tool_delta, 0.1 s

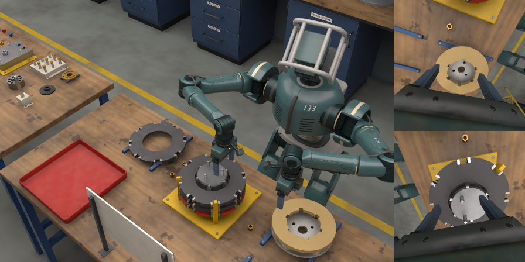R 65 1281 1195, 0 100 0, -60 0 -80, 90. L 285 1283 1033, 1 100 0, 59 0 80, 90. Base. Camera 1490, -2 68 74, 100 3 0

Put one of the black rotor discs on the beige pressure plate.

R449505500501500502500 L546491500501501502500
